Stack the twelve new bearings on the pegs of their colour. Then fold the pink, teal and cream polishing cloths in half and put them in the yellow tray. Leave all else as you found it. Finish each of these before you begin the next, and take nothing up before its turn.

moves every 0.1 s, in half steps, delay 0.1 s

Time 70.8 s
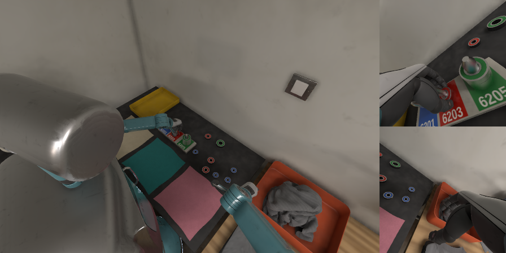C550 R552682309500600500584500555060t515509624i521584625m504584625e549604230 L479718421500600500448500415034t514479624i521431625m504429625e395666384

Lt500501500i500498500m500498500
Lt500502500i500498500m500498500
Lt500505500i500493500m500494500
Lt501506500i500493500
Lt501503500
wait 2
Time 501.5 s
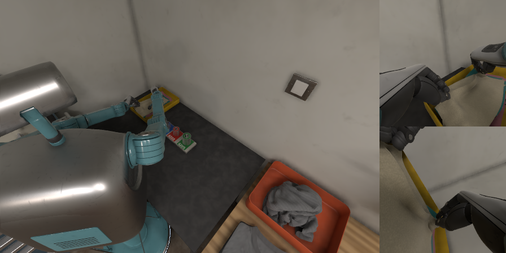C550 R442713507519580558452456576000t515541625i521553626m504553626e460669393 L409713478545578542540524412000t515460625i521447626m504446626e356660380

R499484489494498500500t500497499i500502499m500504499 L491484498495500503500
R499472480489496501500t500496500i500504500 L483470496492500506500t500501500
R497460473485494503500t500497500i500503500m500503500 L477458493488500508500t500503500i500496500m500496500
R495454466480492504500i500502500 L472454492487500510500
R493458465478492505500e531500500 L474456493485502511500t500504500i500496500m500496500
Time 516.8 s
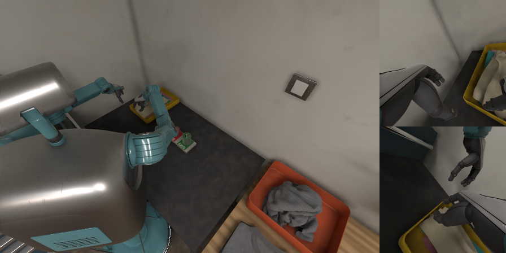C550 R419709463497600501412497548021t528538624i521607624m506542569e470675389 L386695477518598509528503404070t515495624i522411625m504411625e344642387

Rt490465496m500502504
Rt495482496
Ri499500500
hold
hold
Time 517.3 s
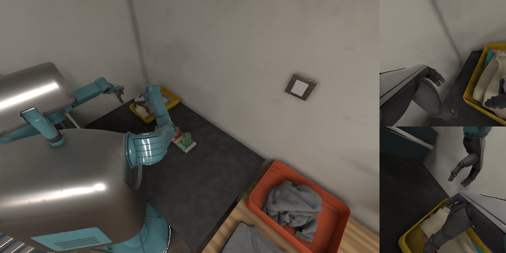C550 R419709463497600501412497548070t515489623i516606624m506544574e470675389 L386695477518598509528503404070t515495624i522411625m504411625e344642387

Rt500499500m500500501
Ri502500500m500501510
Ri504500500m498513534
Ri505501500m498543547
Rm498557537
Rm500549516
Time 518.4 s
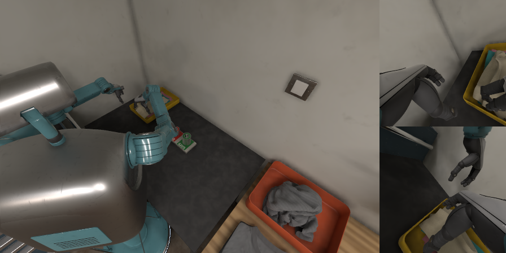C550 R419709463497600501412497548096t515488623i521604625m504605625e470675389 L386695477518598509528503404070t515495624i522411625m504411625e344642387

R499498504501506498500t500506501i500499500m500498500 L503480505500502503500
R501498508501510498500i501499500m500495500 L506466508500504503500e512474505
R501498508501514498500t500506501i500501500m500499500 L506456511500504503500
R499498510501516498500t500503500i500504499m500498500 L508448512500506503500
R498498511503516497500t500505500i500499499m500495500 L509446511500506503500
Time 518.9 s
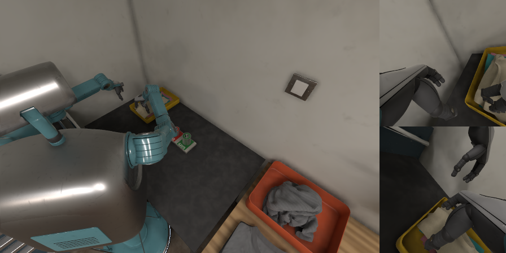C550 R420708464498600502416497554089t515495624i521597627m504601625e469675388 L387688478516598508526504404067t515494624i522412625m504412625e346638388

R500498513503514497500i500494499 L506444511500504503500
R501498511501514498500t500505500i500491499m500495500 L506444511500504503500
R499500510501514498500i500498499m500495500 L508444509502504501500
R499500510501514498500t500505500i500496500m500495500e503498503 L506444508502504501500
R501500508501512498500t500504500i500496500m500495500 L505444507500504500500e517460499
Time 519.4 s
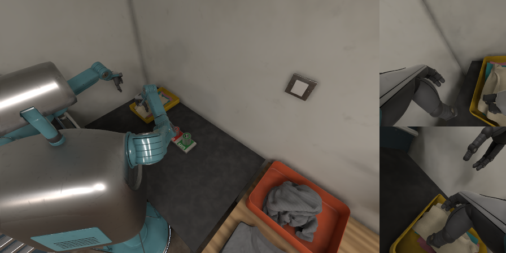C550 R419708467500600504424498565076t515502624i521591625m504595625e468675388 L389673481514599508521505402067t515494624i522412625m504412625e351630389

R502500507501510498500t500505500i500495500m500495500 L506444505e520458496
R500502506501510498500t500505500i500495500m500495500 L505442504503502500500
R499502504500510500500t500505500i500495500m500495500e503496503 L506444502
R498504506498510499500t500504500i500495500m500495500 L510444501503500500500
R502506507501508498500t500504500i501495500m500495500 L514444499504500498500
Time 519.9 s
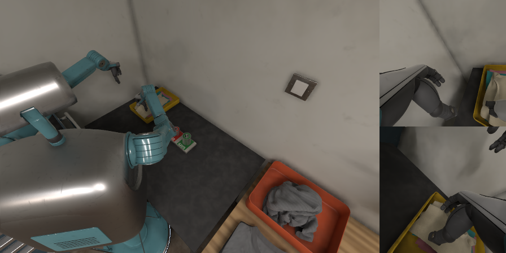C550 R419708469502600504431498572062t515509624i521585625m504587625e468675389 L390658482515599509519506402067t515494624i522412625m504412625e356620388

R500508506501508498500t500504500i501496500m500495500 L513444498504500498500
R499510504500508500500t500504500i500495500m500495500 L512444495505500497500
R499510504500508500500t500504500i500496500m500495500 L515444495505500497500
R500510503500506497500t500504500i500495500m500495500e503498503 L514446493505500497500
R500510503500506497500t500504500i500496500m500495500e503496503 L518444492508500497500
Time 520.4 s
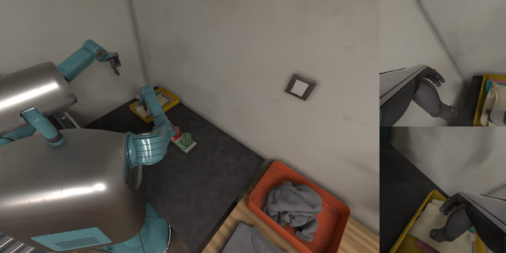C550 R419711470503600504437499578047t515515624i521577625m504578625e468674389 L394642481517598513519510402067t515494624i522412625m504412625e358612387

R502512504500506500500t500504500i500495500m500495500 L515448492508500497500e487468497
R500512503500504500500t500504500i500495500m500495500 L513454490507500495500
R502510501t500504500i500495500m500495500 L509464492
R500506500500502500500t500504500i500496500m500495500 L508476494503500497500
R500508500t500504500i500497500 L505486497
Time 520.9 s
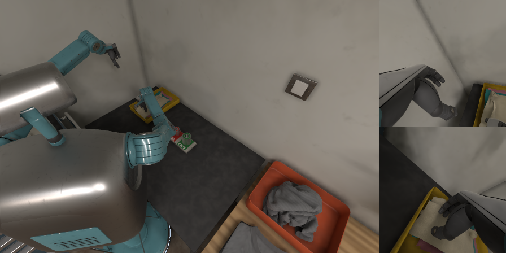C550 R420713471504600503440500580035t515520624i521570625m504571625e467674389 L398630479520596519520515403067t515494624i522412625m504412625e356606386

R500516500t500504500
R500522500t500501500i500498500
R500524500t500505499i500496499m500498499
R500520500t500501500i500499500m500499500
R500516500t500505499i500498499m500498499
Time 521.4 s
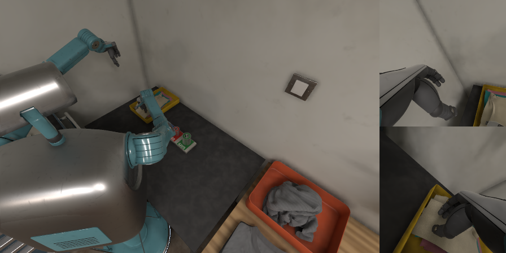C550 R420718471504600503441500580025t516526624i521565625m504567625e467676388 L398628479521596520520515403067t515494624i522412625m504412625e355606386

R500510500t499500500i500502500m500501500
hold
Rm500501501
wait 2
R500502500
R500506500
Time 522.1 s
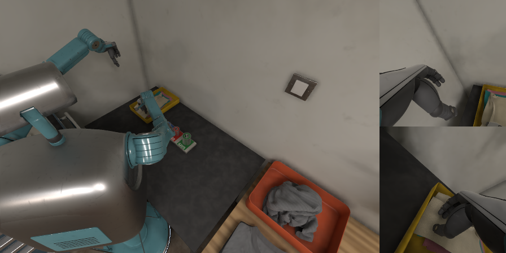C550 R420720471504600503441500580025t515526624i521566625m504567625e466676388 L398629479521596519520515403067t515494624i522412625m504412625e355606386

R500506500
R500504500i500501501
hold
hold
R503504500t500500501
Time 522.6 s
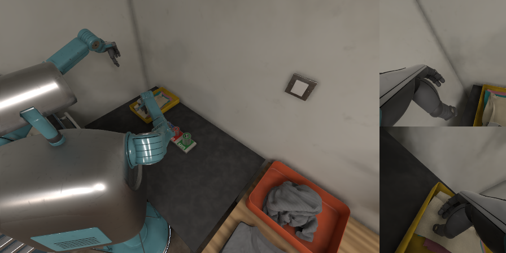C550 R420721471504600503441500580025t515526624i521566625m504567625e466676388 L398628479521596520520515403067t515494624i522412625m504412625e355606386

R504504498i500502500
R507504495
R508504494t501499500i500502500 L502500501
R511502494
R512504492t501497500
R512504492 L500500500
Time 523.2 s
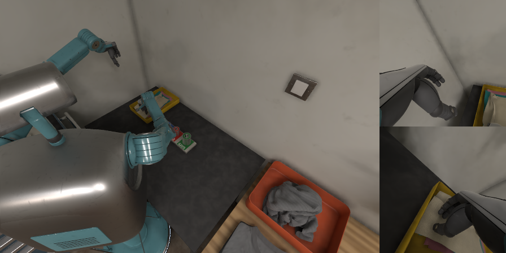C550 R421721470504600504441499580025t515528624i521568625m504567625e468677387 L399629479521596519520515403067t515494624i522412625m504412625e356606386

R509504492t500498500
R508504494
R507504495t500498501
Ri500499500
hold
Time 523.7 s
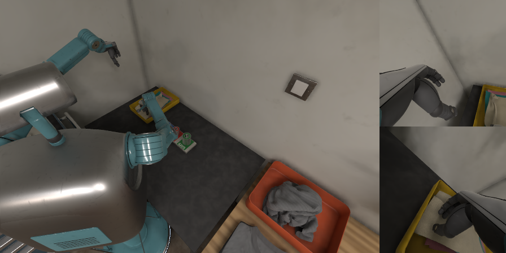C550 R423721469504600504441499580026t515527624i521568625m504567625e470678385 L399628479521596520520515403067t515494624i522412625m504412625e356606386

Rt500498500
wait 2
R500496500
R503492500
R502482501
R496474505t500501500
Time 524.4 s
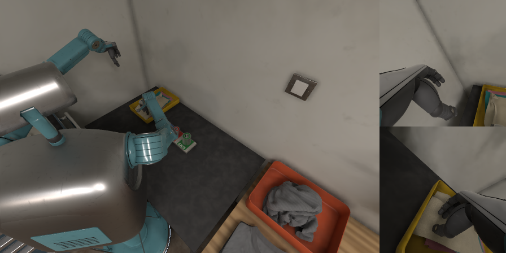C550 R423720468504600503441500580027t515525625i521567625m504567625e470678385 L399629479521596519520515403067t515494624i522412625m504412625e356606386

R487474510
R478482516
R474488518
R473488519
R473490519
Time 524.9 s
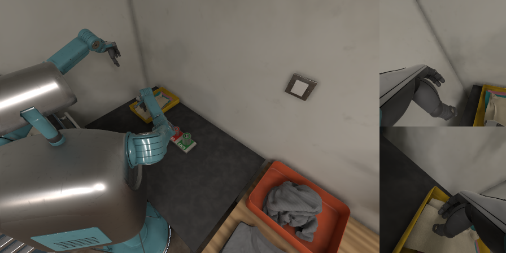C550 R419714472504600503441500581026t515526624i521567625m504567625e467675389 L399629479521596520520515403067t515494624i522412625m504412625e356606386

R473492519
R473494519
R472496521
R472500521
R475502520
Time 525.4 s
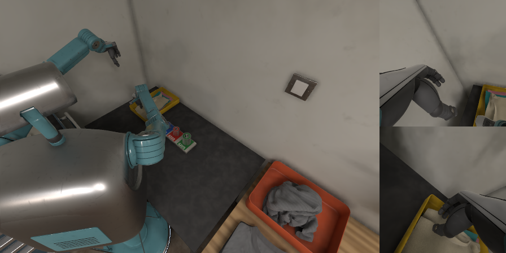C550 R411713477504600503441500580026t515526624i521567625m504567625e459668393 L399628479521596520520515403067t515494624i522412625m504412625e356606386

R481502516
R488500511
hold
hold
hold
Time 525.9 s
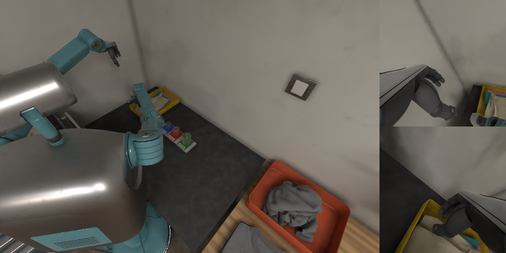C550 R408713480504600503441500580026t515526624i521567625m504567625e453663396 L399629479521596520520515403067t515494624i522412625m504412625e356606386

R495508503498504493500t500503500i500497500m500497500
R489514506495508488500t500504499i500498499m500499499
R489518506t500508498i500495499m500497499
R496522502498502496500t500501500i500499500m500499500
R500524500t500503500i500498500m500498500e493488502
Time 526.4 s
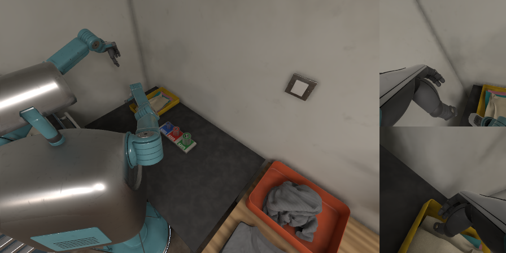C550 R406716481510600500444505583017t515532623i521564625m504565625e447658398 L398629479521596520520515403067t515494624i522412625m504412625e356606386

R500520500t500505499i500496499m500498499e497492503
R503520500t500498501i500501501m500501501e496494502
R500518500i500502501m500504502e492492501
R498516499e489490501
R498514499t500498500m499507502e489490501
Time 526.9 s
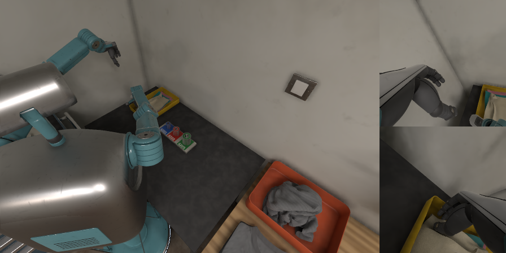C550 R407720481510600501444504583016t515530624i521564625m504560624e446655398 L399628479521596520520516403067t515494624i522412625m504412625e356606386

R498510499m499507502e492492501
Rm500508502e494496500
hold
Rm500507501
R500506497m500507501
Rt499498501
R500504497m500507501
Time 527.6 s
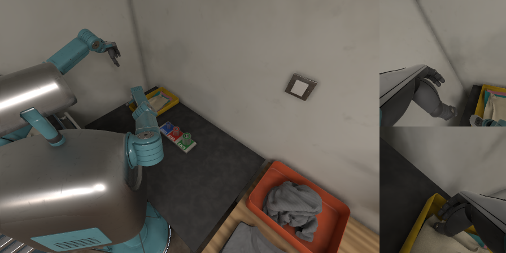C550 R407721482510600502444504583018t515530624i521564626m504564625e445654399 L399628479521596520520516403067t515494624i522412625m504412625e356606386

R498502496
Rt500498500
hold
Rm500503501
Rt500498500m500502500
hold
Rm500501500
hold
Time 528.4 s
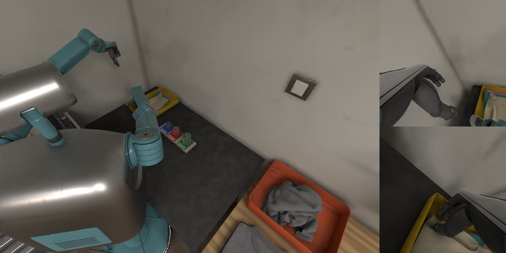C550 R407721481510599501444505583021t515529624i521564626m504566625e445655399 L399628479521596520520515403067t515494624i522412625m504412625e356606386

Rt501502500i500498500m500499500
R502504494
R505506491t501506499i500495499m500498499
Rt501510498i500493498m500496499
hold
Rt500497501i500503501m500499501
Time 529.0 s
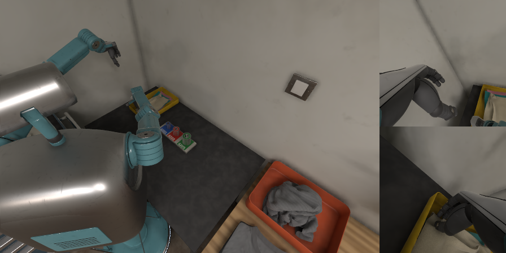C550 R407721480510599500444505583009t515536623i521558624m504563625e448657398 L399628479521596520520515403067t515494624i522412625m504412625e356606386

Rt500496501i500502501
R500502500t500501500i500499500m500499500
R501504498t500502500
Rt500495502i500503501m501500500
R500500500t500493502i500505501m500501500
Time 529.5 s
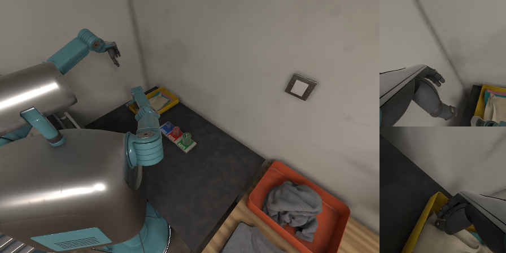C550 R407722480510599500444506583007t515537623i521557624m504562625e448658398 L399628479521596520520515403067t515494624i522412625m504412625e356606386

Rt500492501
Rt500493501
hold
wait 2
R500504500
Rt501500500i500499500
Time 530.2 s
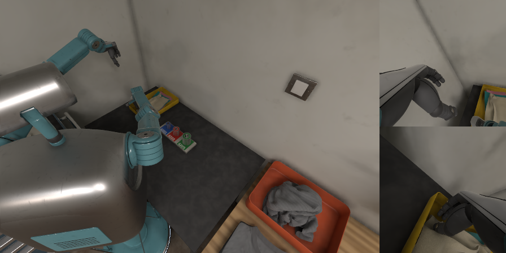C550 R407721480510599500444506583018t515529625i521562625m504563625e448658398 L399628479521596520520515403067t515494624i522412625m504412625e356606386

R501504498t501504499
Rt501508498i500496499m500499500
R504504498t501511497i500494498m500497499
R504504495t501510497
Rt500505499
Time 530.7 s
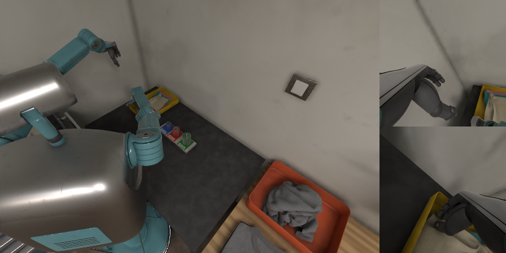C550 R407722480510599500444506583009t515536623i521558624m504562625e448658398 L399628479521596520520515403067t515494624i522412625m504412625e356606386

R501502498t500504499i499498499
R503502497
R503504497m500498500
Ri500498500
R501504498
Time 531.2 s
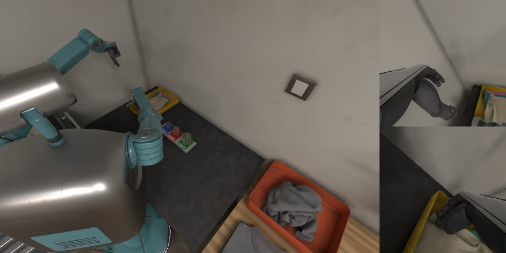C550 R408722479510599500444505583002t515541622i520556623m504561625e451660397 L399628479521596520520515403067t515494624i522412625m504412625e356606386

Rt501503500
Ri500498500
Rm501497499
Rt501504499i500498499
Ri500497499m500496499
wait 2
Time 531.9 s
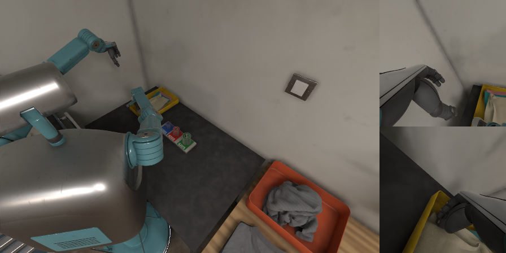C550 R408722479510599500444505583000t515541622i520553623m504560625e451661397 L399628479521596520520515403067t515494624i522412625m504412625e356606386

hold
R500500500t501504499
R501498498
R502494501
R502490501t500503499m500498499
R500486500
R500486500
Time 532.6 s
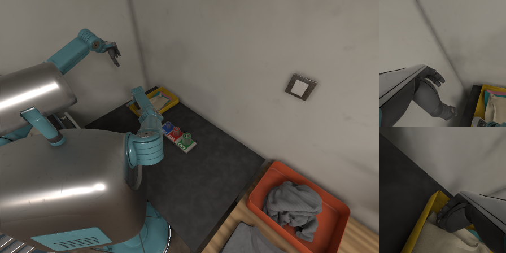C550 R408721479510599500444506583000t515543622i521554624m504557624e452661397 L399629479521596519520515403067t515494624i522412625m504412625e356606386

R500486500
R499486502
R500486500t501503499
R500488500
R500494500
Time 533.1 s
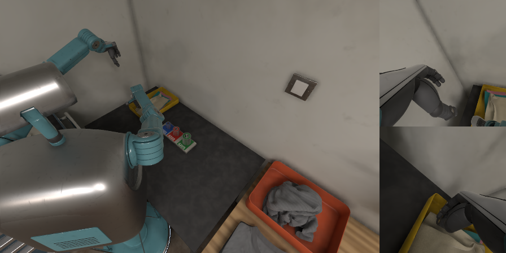C550 R408717479510599500444506583000t515543622i521554624m504556624e453661397 L399628479521596520520515403067t515494624i522412625m504412625e356606386

Ri500497499
hold
hold
R500498500500504503500t501502499i500498499
R502496501502510504500t500497501i500502501m500502501
R503496503502518507500t500491502i500506501m500504501
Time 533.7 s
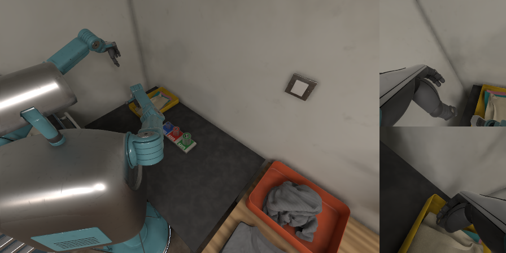C550 R408716479509600500446505584000t515543622i521554624m504556624e454661397 L399629479521596519520515403067t515494624i522412625m504412625e356606386

R503494503502524513500t500490502i500507501m500505501
R503494503504528514500t500491502i500506501m500504501
R503494503504530514500t500495501i500504501
R502492501502530513500t500497500m500502500
R503492503502530513500t500498500i500502500m500502500
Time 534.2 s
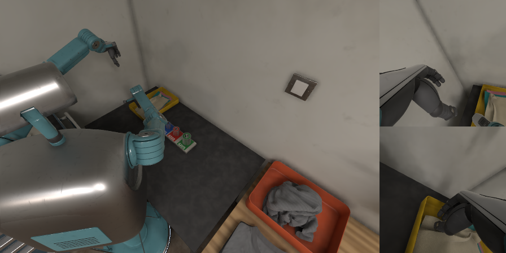C550 R408714480500600502464498593014t515532625i521561625m504562625e457666395 L399629479521596519520515403067t515494624i522412625m504412625e356606386

R503492503504530514500t500498500i500502500
R503494503504528514500t500498500i500502500m500502500
R503496503504528514500
R502498501505530512500t500498500i500502500m500502500
R502498501506530511500
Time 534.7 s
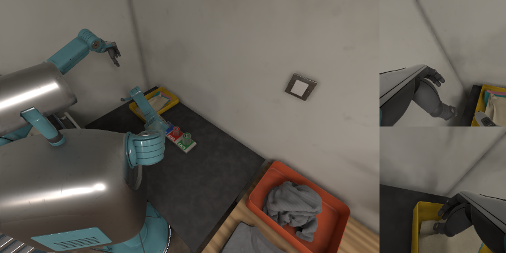C550 R409712481487599508494492599020t515529624i521564626m504565625e457671392 L399629479521596519520515403067t515494624i522412625m504412625e356606386

R500498503508530509500t500498500i500502500m500502500
R502500501509530508500
R502500501511528509500t500498500i500502500m500502500
R502502501511528509500
R500502503509530508500t500498500i500502500m500502500
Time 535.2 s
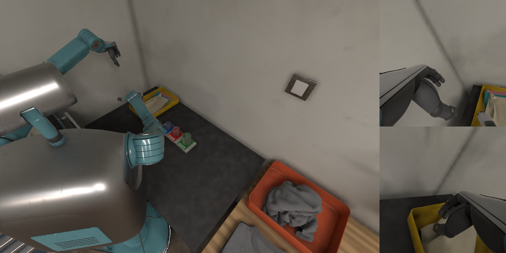C550 R409712481482597518520485597025t515527624i521567625m504567625e455674389 L399629479521596519520515403067t515494624i522412625m504412625e356606386

R502502501509530508500
R502502501512530508500t500498500i500502500
R503502503512530508500i500501500e483500496
R500502503509528508500t501498500i500501500m500502500
R500502503506522505500i500501500e490492505
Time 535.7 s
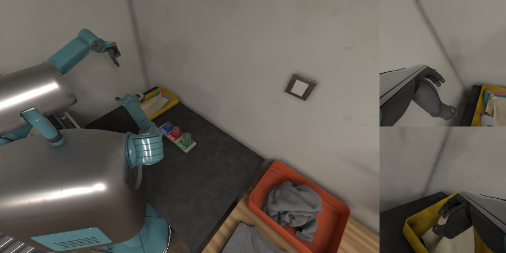C550 R410712483482592534549478584029t515525624i521569626m504569625e449676386 L399628479521596520520515403067t515494624i522412625m504412625e356606386

R500502500505514504500
R502500501
R500500500500502500500
hold
hold
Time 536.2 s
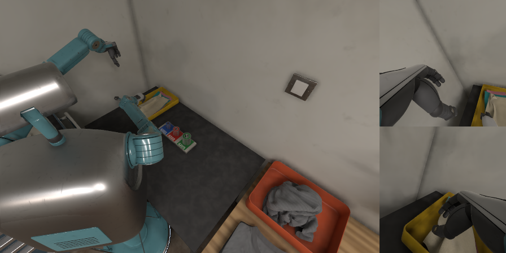C550 R410712483483591538557477579032t515523624i521570626m504571625e449675387 L399629479521596519520515403067t515494624i522412625m504412625e356606386

R500510497
R497518495
R495522496e502498501
R498522499e506494505
R502522501e505496504
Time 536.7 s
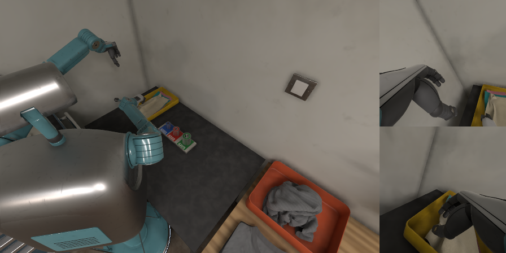C550 R409715482483591538557478579032t515523624i521570626m504571625e448675386 L399628479521596520520515403067t515494624i522412625m504412625e356606386

R500520500e503498503
R500514500e502498501
R502510501
R500508500
R500504500
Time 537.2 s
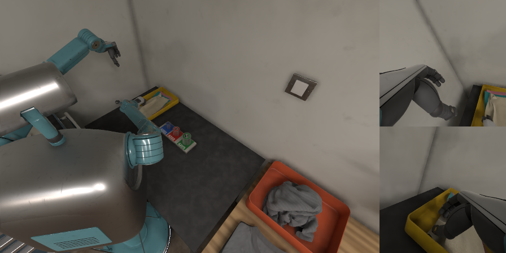C550 R409720483483591538557477579032t515523624i521570626m504571625e449674387 L399628479521596520520515403067t515494624i522412625m504412625e356606386

hold
hold
Rt499499500
R500502500
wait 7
R500504500t499499501
hold
hold
Rt499498500
hold
Rt498497500
hold
R499504502
R496504505
R495502506
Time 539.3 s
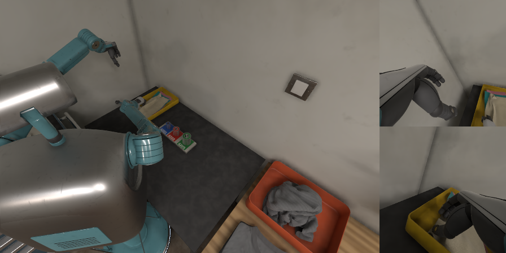C550 R409720483483591538557478579031t515524624i521570626m504571625e449674387 L399628479521596520520515403067t515494624i522412625m504412625e356606386

R493502508t499497500
R493502508t500497500
R493500508
R492500509
R491498508
